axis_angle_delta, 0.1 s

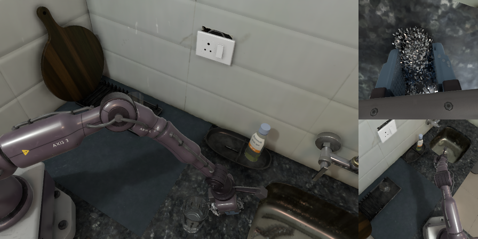R 576 -83 29, 39 -13 -91, -31 -95 0, 35. Camera 299 -318 749, 22 63 -75, 96 -27 6

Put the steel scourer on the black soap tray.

position: 0.6 1.5 2.2; rotation: -0.02 -0.70 0.71 0.7; gripper: 3.4
